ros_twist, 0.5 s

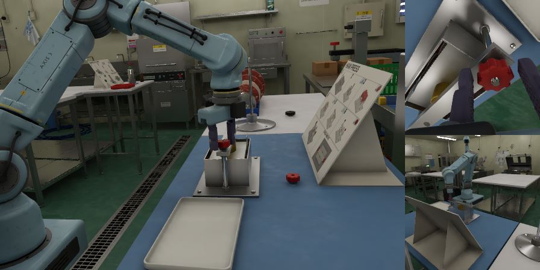R 277 -465 134, 0 0 -100, -78 63 0, 45. Camera -492 -551 364, 95 19 -27, 17 -98 -8

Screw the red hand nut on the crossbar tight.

twist: {linear: {x: 0.007, y: 0.040, z: 0.001}, angular: {x: 0.00, y: 0.00, z: 2.00}}
gripper: {position: 0.045}
